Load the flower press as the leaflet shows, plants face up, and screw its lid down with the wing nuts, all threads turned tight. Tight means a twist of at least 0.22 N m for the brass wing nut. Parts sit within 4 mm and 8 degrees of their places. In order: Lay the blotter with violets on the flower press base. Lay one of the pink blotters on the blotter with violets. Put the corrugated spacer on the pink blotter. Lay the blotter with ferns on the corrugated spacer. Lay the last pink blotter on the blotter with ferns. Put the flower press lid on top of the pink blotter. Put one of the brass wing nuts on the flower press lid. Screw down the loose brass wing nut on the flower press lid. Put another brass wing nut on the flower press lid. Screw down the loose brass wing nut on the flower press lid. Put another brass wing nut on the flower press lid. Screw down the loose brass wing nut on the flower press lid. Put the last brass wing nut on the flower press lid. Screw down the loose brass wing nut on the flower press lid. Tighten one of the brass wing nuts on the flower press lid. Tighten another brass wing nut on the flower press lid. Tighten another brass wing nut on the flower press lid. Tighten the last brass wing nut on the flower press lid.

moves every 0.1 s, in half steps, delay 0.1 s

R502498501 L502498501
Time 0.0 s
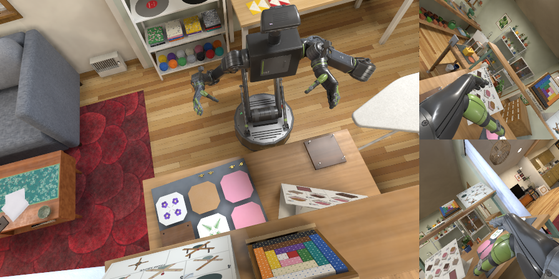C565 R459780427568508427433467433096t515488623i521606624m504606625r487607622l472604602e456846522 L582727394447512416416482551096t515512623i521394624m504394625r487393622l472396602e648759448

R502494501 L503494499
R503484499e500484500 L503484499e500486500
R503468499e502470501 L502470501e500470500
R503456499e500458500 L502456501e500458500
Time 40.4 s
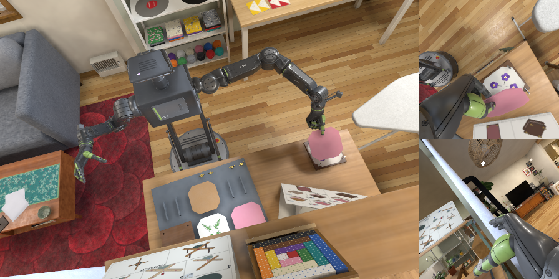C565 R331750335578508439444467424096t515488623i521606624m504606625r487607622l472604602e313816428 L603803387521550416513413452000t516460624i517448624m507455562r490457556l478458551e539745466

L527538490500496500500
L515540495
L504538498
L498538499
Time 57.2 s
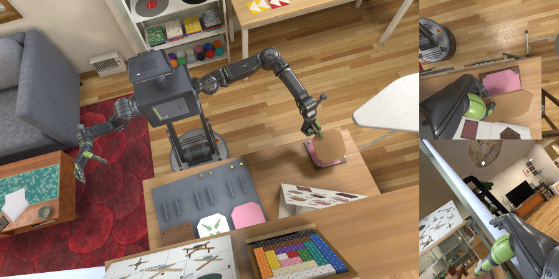C565 R332750335578508439444467424096t515488623i521606624m504606625r487607622l472604602e313815428 L600806384555550433532414461000t516463623i517448624m506455562r490457556l478458551e539745465

L500538500500502500500
L498538499
L496538500
L495534501
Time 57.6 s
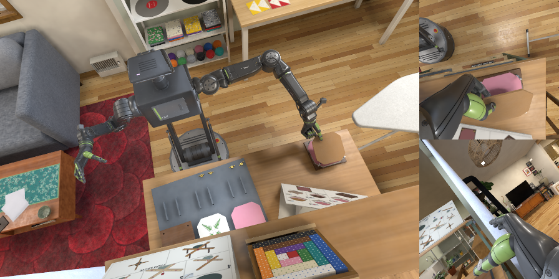C565 R331750335578508439444467424096t515488623i521606624m504606625r487607622l472604602e313815428 L601815384554550433532414461000t516463623i517448624m506455562r490457556l478458551e540747463

L495530504
L496526502
L496522502
L497522501
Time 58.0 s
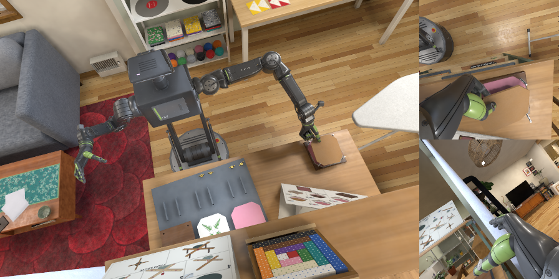C565 R332750335578508439444467424096t515488623i521606624m504606625r487607622l472604602e313815428 L600823385554550433532414461000t517462623i517447624m506455562r490457556l478458551e540748461

L497522501
L496518500
L496514500t500490496i501509497
Lt500497499i500503499
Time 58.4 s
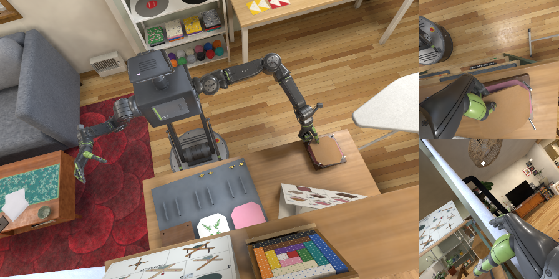C565 R332750335578508439444467424096t515488623i521606624m504606625r487607622l472604602e313815428 L600827385554550433532413461000t517462623i516447625m506455562r490457556l478458551e541749461

Lt500501500i500499500
L500496500t500503500i500497500
Lt500504500i500495500
Lt499507501i499491500m500501505r500502504l501502502
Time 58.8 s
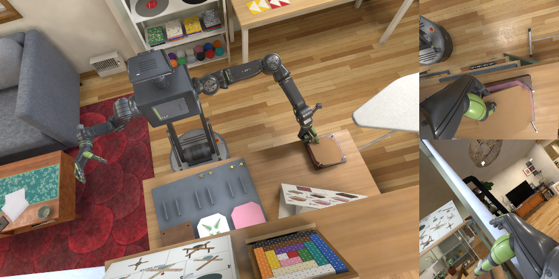C565 R331750335578508439444467424096t515488623i521606624m504606625r487607622l472604602e313815428 L600828385554550433532414461000t517465623i516445625m506455562r490457556l478458551e541749460

Lt499505501i499493500m500501504r500501504l501503503
L497498498t498503501m500501508r500502507l500501504
Lm500500505r500500504l500501503
L498498499r500500504
